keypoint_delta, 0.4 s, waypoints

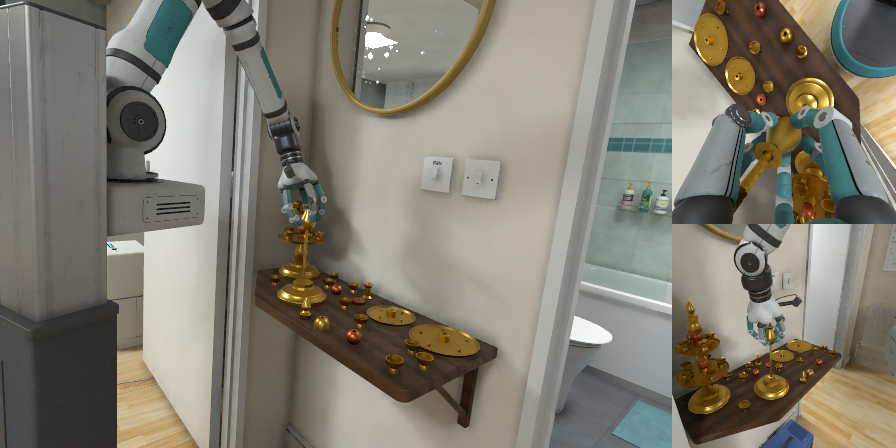R -63 163 1043, 33 93 -17, -48 32 82, 34, tips 0 -26 146, 23 -8 145, 14 21 146, -15 20 146, -24 -8 146. Base. Camera 384, 1 16 99, 100 -9 0

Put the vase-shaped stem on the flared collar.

R501582500492506512506496488t500528483i469514477m480468473r519468475l534510475 B500500500
